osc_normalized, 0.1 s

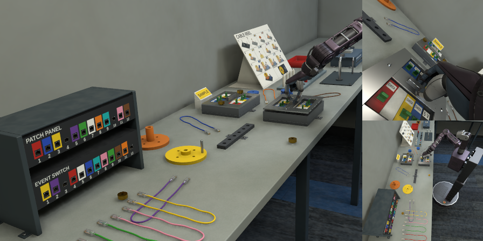R 497 20 67, 3 0 -100, 85 53 2, 7, tips 12 29 104, 19 48 105, 5 48 105, -9 36 47, -18 35 43. Base. Camera -706 1068 529, 86 -40 -32, -45 -89 -8

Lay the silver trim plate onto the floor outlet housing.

[0.000, 0.001, -0.015, 0.000, 0.000, 0.000, 1.00, 0.000, 0.000, 0.000, 0.000, 0.000, 0.000, 0.000, 0.000, 0.000, 0.000, 0.000, 0.000, 0.000, 0.000, 0.000, 0.000, 0.000, 0.000]
